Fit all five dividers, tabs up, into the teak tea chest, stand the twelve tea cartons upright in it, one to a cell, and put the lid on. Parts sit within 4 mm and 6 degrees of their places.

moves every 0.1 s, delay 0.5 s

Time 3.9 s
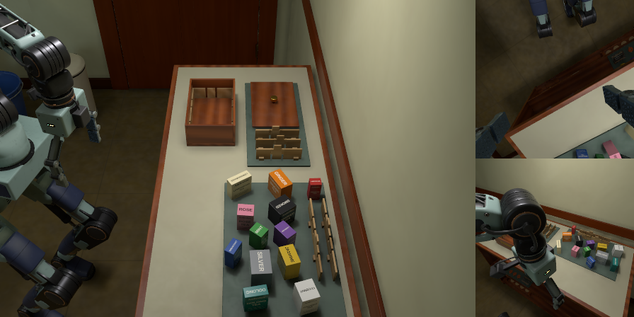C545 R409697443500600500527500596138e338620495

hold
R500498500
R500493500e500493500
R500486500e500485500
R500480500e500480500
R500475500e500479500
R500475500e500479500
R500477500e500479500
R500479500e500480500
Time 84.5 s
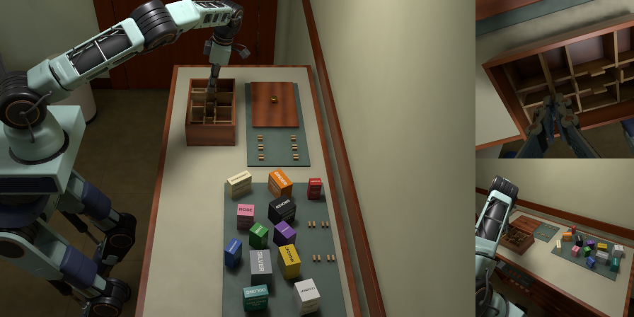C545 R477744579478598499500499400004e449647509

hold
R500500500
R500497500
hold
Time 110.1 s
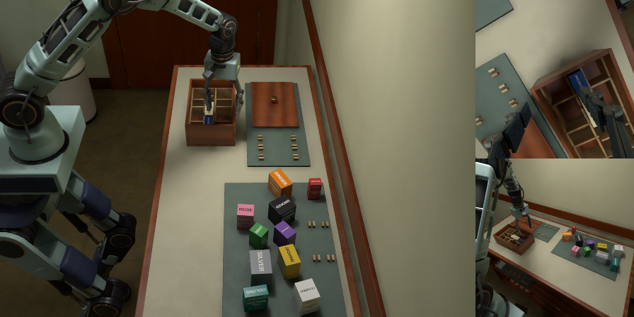C545 R491733539501600499403501524081e434615491

R528504459500519499500
R528504459500519499500
R529505458499519500500
R529507458499518500500
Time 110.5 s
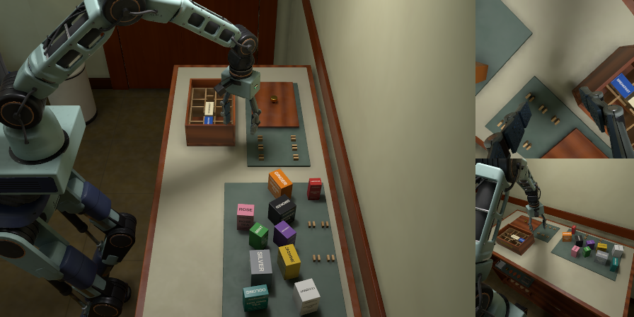C545 R504735520500600500415501552081e438618485

R527510461500514499500
R523511466500509499500
R517512476500504499500
R510512486
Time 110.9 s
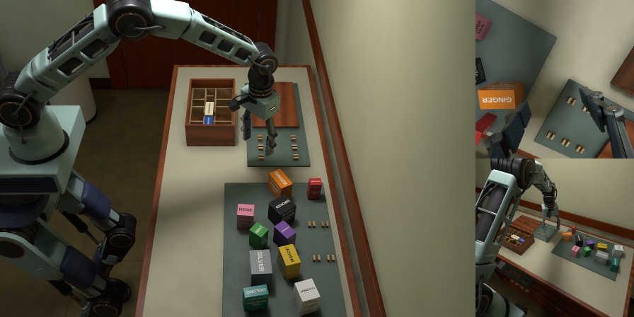C545 R517736501500600500434500575081e443623478

R504507494
hold
hold
hold
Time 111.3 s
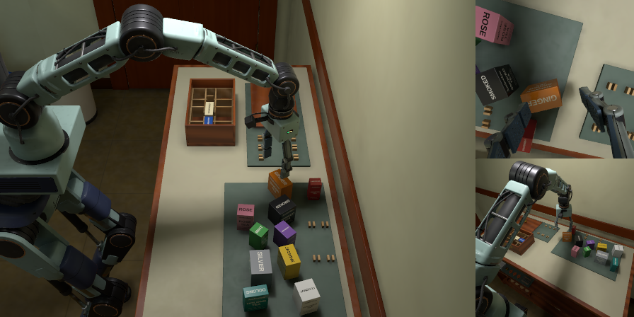C545 R529740485500600500451500587081e450633473

hold
R500508500
R500516501
R500517501
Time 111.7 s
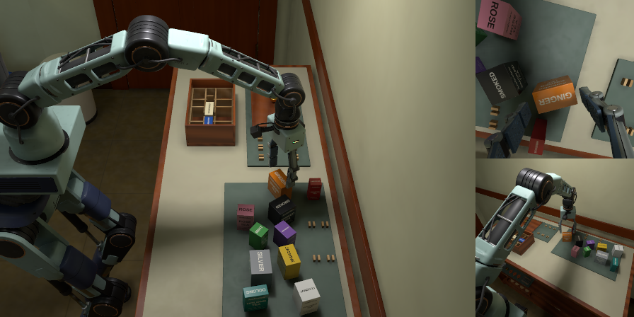C545 R531743481501600500452500588081e452636471

R500512500
hold
R500502500
hold
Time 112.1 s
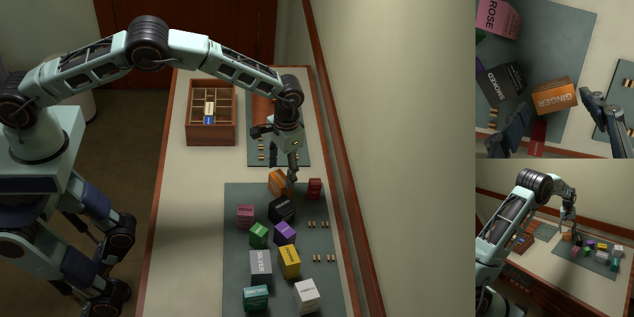C545 R531745481501600500452501588081e452637471

R500500500500500500475
R500500500
hold
hold
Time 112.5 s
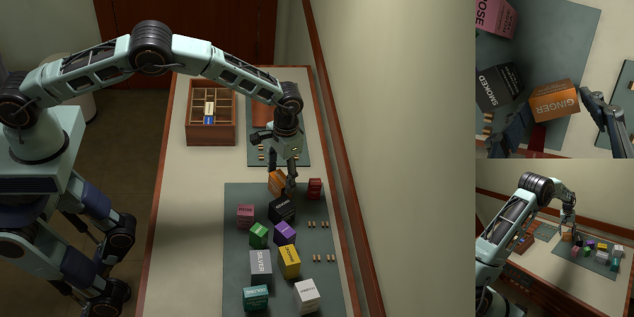C545 R531750481501600500452501588081e453639471

hold
hold
hold
hold
R500491500
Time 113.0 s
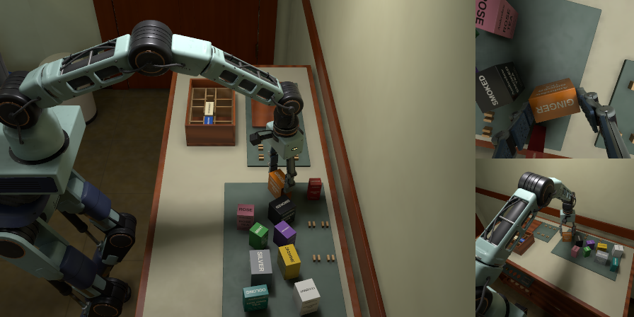C545 R531750481501600500452501588068e453639471

R500481501
R498468503500501500500
R494461507500502501500
R488459515499504501500
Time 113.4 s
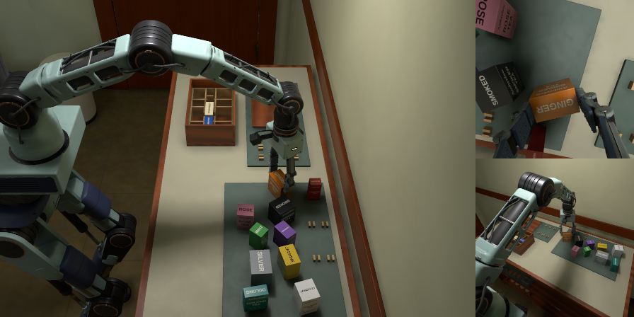C545 R531750481501600500452501588066e453639471

R481461523499506500500
R475469530500507500500
R471477536501507501500
R469487539500508501500
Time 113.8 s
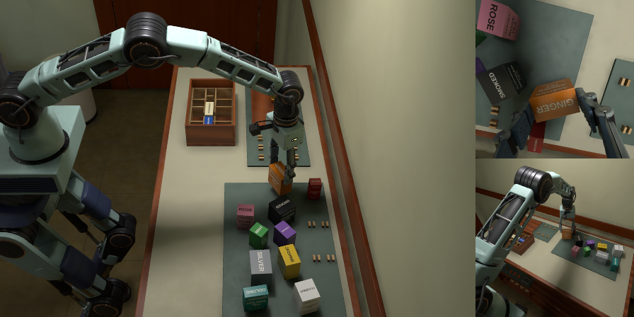C545 R531740482501600500453501588066e451635472

R467492540500508501500
R467496540500507501500
R467499540501508501500
R467500540500508501500
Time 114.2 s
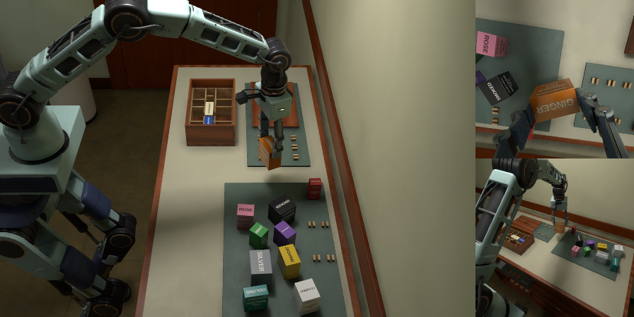C545 R521724493501600499461501592066e442621476

R467500541500507500500
R468500540500507500500
R468500540501508500500
R466500541501508501500
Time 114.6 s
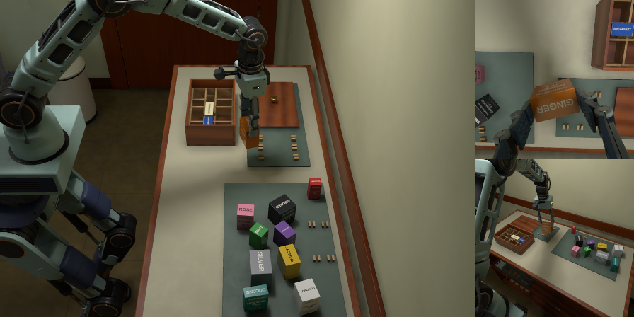C545 R507721511501600499472501596066e433612484

R467500540500507501500
R468502540500507500500
R468503540500507500500
R470505536501505500500
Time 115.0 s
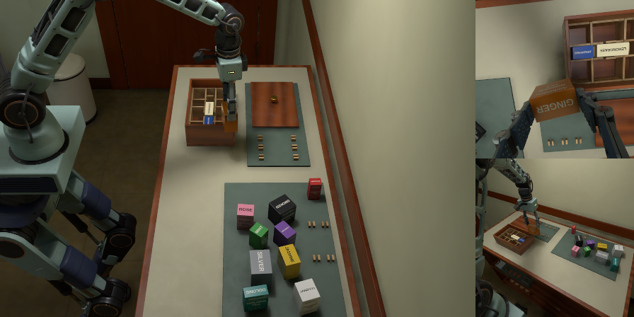C545 R492722528501600499484501599066e426607492

R473509532501503500500
R481511522
R489511513
R496507506
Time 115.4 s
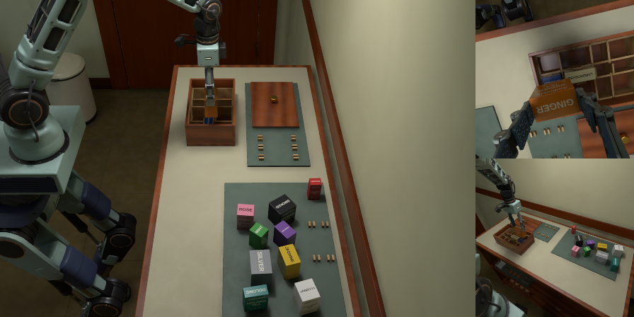C545 R477722546501600499495501600066e419605500

hold
hold
hold
R500505500e505503499
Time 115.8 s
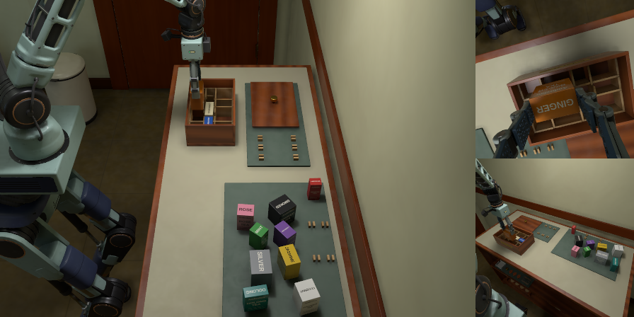C545 R467726558501600500500500600066e415605507

R500510500
R500512499
R500511500
R500510500
R500509500
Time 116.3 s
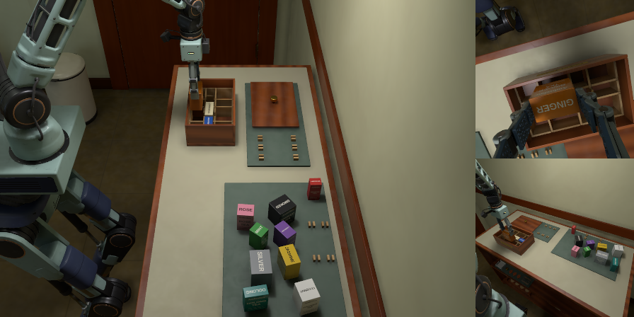C545 R466727559501600500499500600066e416606508

R500509500
R500510500
R500511500
R500510500
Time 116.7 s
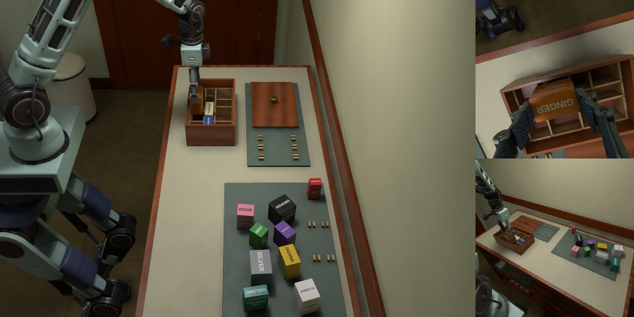C545 R466732559501600500499500600066e418608509

R500506500
hold
hold
R500507500
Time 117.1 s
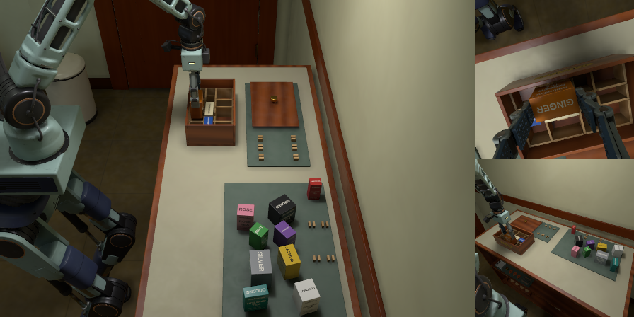C545 R466737559501600500499500600066e420610510

R500516500
R500520500
R500518500
R500511500
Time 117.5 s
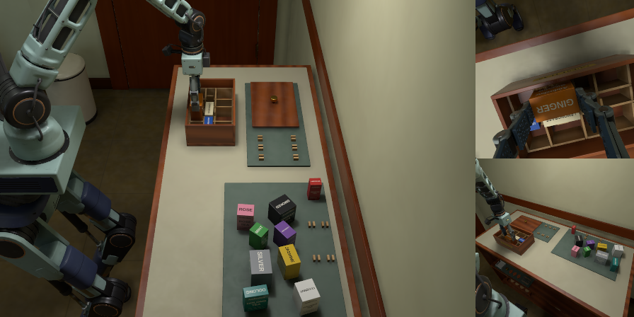C545 R466740559501600500499500600066e421611511

R500506500
hold
R500501500500500500510
R500500500500500500509
